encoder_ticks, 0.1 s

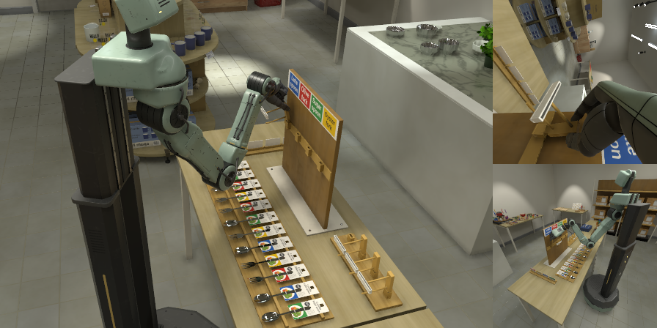R joints -62 29 118 9 -89 -57, 368 580 346, 60 32 -74, -36 93 12, 8, tips 16 38 148, 21 77 150, 9 52 81, -13 50 72. Torso joints 671. Base. Camera 495 -1131 1201, -13 82 -55, 98 17 2
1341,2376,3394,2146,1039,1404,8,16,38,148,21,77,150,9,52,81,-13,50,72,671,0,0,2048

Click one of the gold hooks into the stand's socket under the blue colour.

1337,2356,3397,2128,1091,1374,0,18,59,142,24,58,144,9,52,78,-13,51,69,671,0,0,2048
